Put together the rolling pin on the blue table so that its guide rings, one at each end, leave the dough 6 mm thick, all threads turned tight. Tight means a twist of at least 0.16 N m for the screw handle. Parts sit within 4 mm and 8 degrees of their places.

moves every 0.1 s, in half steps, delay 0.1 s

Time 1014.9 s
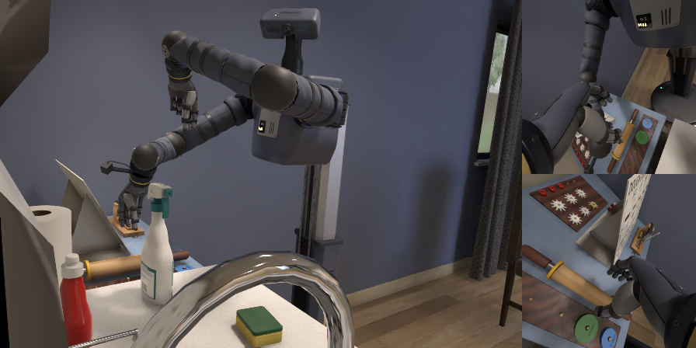C510 R411596548509599487440516578070t515504625i521589626m505590625r488590622l473592608e427545614 L453521541501600500499500400057t515489624i524417626m506417625r491460566l479461559e507494469

done
